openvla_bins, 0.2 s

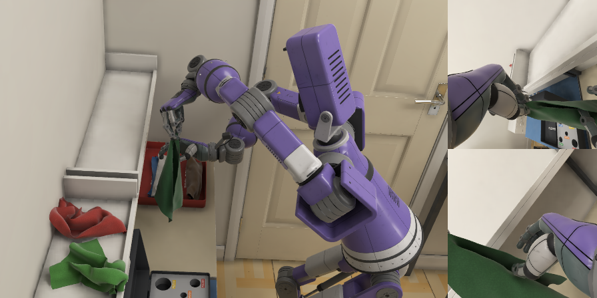R -178 27 1662, -71 42 -56, -70 -48 53, 29, tips 15 25 124, 23 68 125, 6 69 125, -10 41 66. L -145 -39 1557, 8 100 2, 81 -7 58, 0, tips 15 -41 125, 25 -49 125, 6 -48 125, -10 -43 56. Base. Camera 1305, 9 -80 -59

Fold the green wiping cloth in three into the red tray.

127 133 133 131 125 122 75 128 128 128 128 128 128 128 128 128 128 128 128 128 128 128 128 128 128 0 128 128 128 128 128 128 128 128 128 128 128 128 128 128 128
